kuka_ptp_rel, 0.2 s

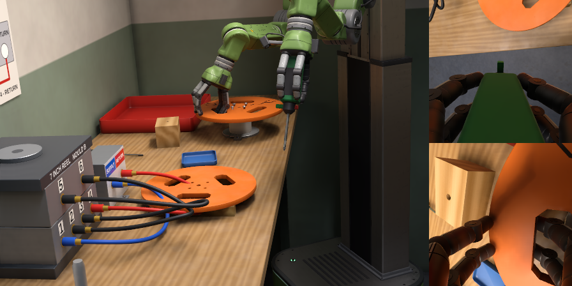R joints -30 -34 54 77 141 84 7, 472 -43 91, 50 0 -87, -87 0 -50, 37, tips 18 -15 146, 18 39 147, -18 39 147, -18 -14 146. L joints 42 -18 68 72 40 -119 49, 443 524 251, 31 28 -91, -56 -72 -42, 35, tips 19 25 146, 18 -26 146, -18 -25 146, -18 24 146. Torso joints 805. Base. Camera 1109 1875 617, -31 -90 -30, -93 35 -7

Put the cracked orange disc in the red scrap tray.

R: GRIP(15.6)
R: SET_thumb({thumb_x 0.0, thumb_y 20.4, thumb_z -13.5})
R: SET_index({index_x 0.0, index_y -30.4, index_z -17.0})
R: SET_middle({middle_x 0.0, middle_y -31.4, middle_z -17.0})
R: SET_ring({ring_x 0.0, ring_y 25.6, ring_z -22.7})
L: GRIP(20.1)
